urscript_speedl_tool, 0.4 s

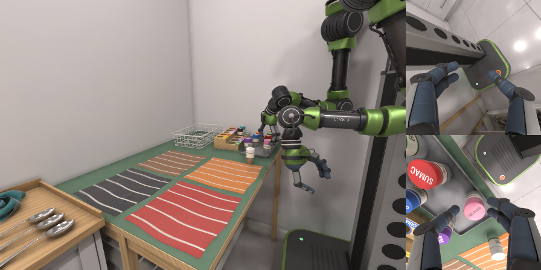R 322 276 926, 0 100 0, 42 0 -91, 50, tips 0 -34 146, 12 33 147, -12 33 147. L 368 319 568, 63 77 -8, -75 58 -33, 53, tips 0 35 146, 12 -34 146, -12 -34 146. Base. Camera 1127, -1 25 97, 100 4 0

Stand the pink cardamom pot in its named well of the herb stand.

speedl(in_tool([0.000, 0.000, 0.000, 0.00, 0.00, 0.00]), a=5) # right
rq_move(192) # right
set_thumb([0.000, 0.016, 0.000]) # right
set_index([0.000, -0.013, 0.000]) # right
set_middle([0.000, -0.013, 0.000]) # right
speedl(in_tool([0.000, 0.000, 0.000, 0.00, 0.00, 0.00]), a=5) # left
rq_move(148) # left
set_thumb([0.000, 0.000, 0.000]) # left
set_index([0.000, 0.000, 0.000]) # left
set_middle([0.000, 0.000, 0.000]) # left
set_base([0.000, 0.000, 0.000])
